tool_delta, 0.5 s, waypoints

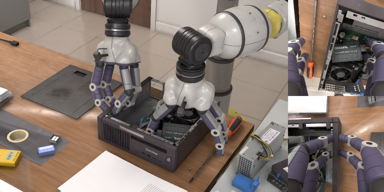R -75 849 1222, -1 93 -37, -84 19 51, 10, tips 29 -18 233, 29 18 233, -29 21 233, -29 -7 233. L 157 886 1116, 4 100 6, -94 2 33, 202, tips 29 116 235, 29 -115 234, -29 -116 235, -29 115 234. Camera 930, 1 55 84, 100 -2 0

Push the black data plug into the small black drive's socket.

R501499498502501501490t500535480i501462481m501464483r501524489 L499498499500500500499t501500500i500500500m500500500r500501501
